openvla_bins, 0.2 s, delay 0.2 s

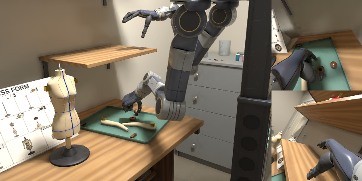R -7 -310 1311, -59 80 -3, -76 -57 -31, 96, tips 15 -12 123, 21 106 124, 4 106 125, -13 107 122, -28 104 102. L -18 103 1357, 8 79 61, 98 3 -17, 33, tips 15 -13 124, 15 -80 125, 6 -44 74, -10 -40 66, -21 -39 60. Base. Camera 560, -3 -95 -30

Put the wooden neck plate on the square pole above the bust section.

128 128 128 128 128 128 255 128 128 128 128 128 128 128 128 128 128 128 128 128 128 128 128 141 132 128 128 128 88 128 128 128 128 128 128 128 128 128 128 128 128 128 128 128 128 128 128
